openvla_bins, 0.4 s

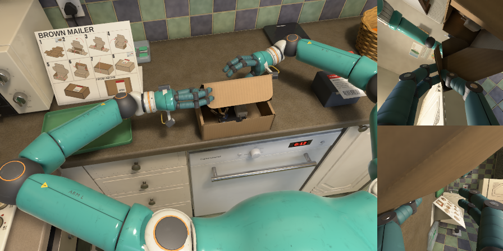R 137 -151 820, -87 49 -4, -22 -46 -86, 68, tips 0 -43 145, 12 42 147, -12 42 147. L 52 -89 704, 99 -15 5, -11 -43 90, 0, tips 0 7 145, 12 -9 148, -12 -4 145. Base. Camera 1617, -5 -62 -79

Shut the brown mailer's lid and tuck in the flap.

130 132 126 154 115 127 140 128 128 128 128 128 128 128 128 128 130 144 133 185 118 132 0 128 128 128 128 129 127 128 127 128 128 128 128
